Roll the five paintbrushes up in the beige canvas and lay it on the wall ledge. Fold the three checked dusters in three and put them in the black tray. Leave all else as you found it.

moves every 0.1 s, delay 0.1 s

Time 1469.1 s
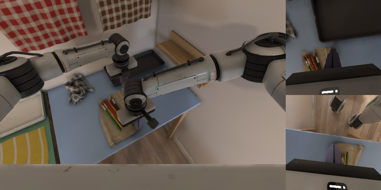C556 R494638302500600500413500450002e564544305 L476636357497600504587501550002e425555302 E500556

R502504501 L506506503
R502504501 L505506503
R501503501 L503506502
R501503501 L502505502
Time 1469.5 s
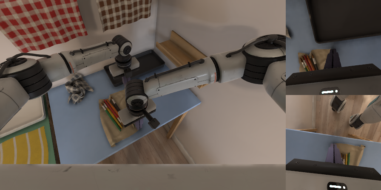C556 R494640303500600500413500450002e565545305 L478639358498600503587501550002e429557302 E500556

R501503500 L502504501
R501502500 L501503501
R500501500
R500501500 L500501500
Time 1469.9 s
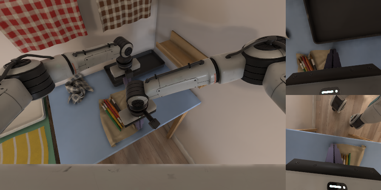C556 R495641303500600500413500450002e565546305 L479640359498600503587500550002e431558302 E500556

hold
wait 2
R500500500500500500510 L500500500499500500510
R500500500500500500508 L500500500499500500508
hold
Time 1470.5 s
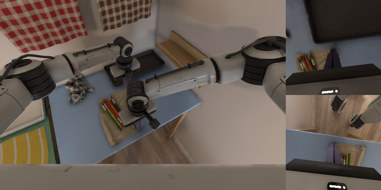C556 R495641303500600500413500450002e565546305 L479640359498600503587501550002e431558302 E500556

hold
hold
hold
hold
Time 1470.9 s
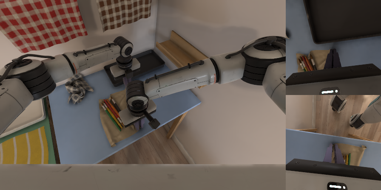C556 R495641303500600500413500450010e565546305 L479640358498600503587501550003e431558302 E500556

hold
R500500500500500500510 L500500500500500500510
R500499500 L500499500
R500497500500500500515 L500497500501500500515
R500494500 L500494500
